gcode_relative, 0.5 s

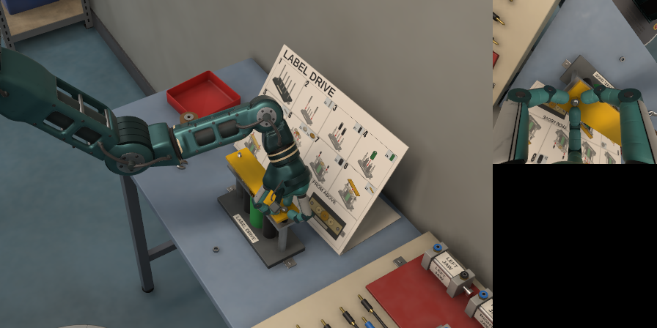R 537 -239 149, 0 0 -100, -14 99 0, 21, tips 0 -19 136, 16 9 136, -16 9 136. Base. Camera -37 -922 1263, 39 56 -74, 82 -57 1

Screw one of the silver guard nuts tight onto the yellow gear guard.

G91 G1 X-0.4 Y-0.1 Z0.7 A-0.3 B-0.3 C0.3 S13.4
M100 (thumb) 0.0 5.3 -0.2
M100 (index) -4.3 -2.6 -0.5
M100 (middle) 4.5 -1.7 -0.2
